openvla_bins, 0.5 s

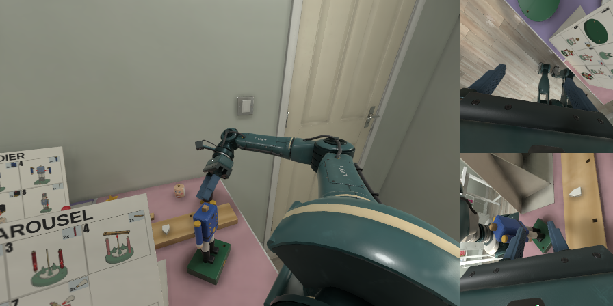R -78 124 507, -40 83 -40, -47 19 86, 42. L -504 150 -24, 0 91 42, 62 -33 71, 110. Base. Head -52 25. Camera 482, 0 -91 -42

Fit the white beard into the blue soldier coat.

105 138 131 130 191 93 97 128 128 128 128 128 128 255 128 128 128 128 128
